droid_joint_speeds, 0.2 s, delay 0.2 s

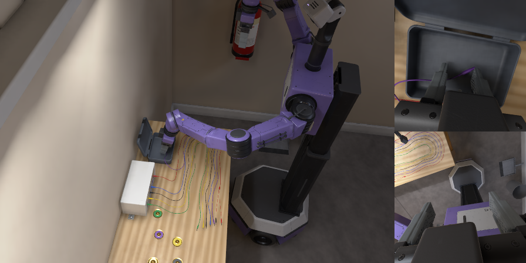R joints 149 2 83 62 88 146 -171, 356 43 523, 0 0 -100, 0 -100 0, 94. L joints 93 48 68 81 -76 -70 64, 623 306 29, 25 3 -97, 13 -99 0, 42. Torso joints 774. Base. Camera 290 1276 1333, 12 -64 -76, -97 -24 5

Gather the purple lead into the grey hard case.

[0.00, 0.01, 0.01, 0.02, 0.00, -0.01, 0.02, 0.00, 0.42, 0.13, 0.00, 0.26, 0.31, -0.43, 0.16, 0.86, 0.000, 0.000, 0.000, 0.00]
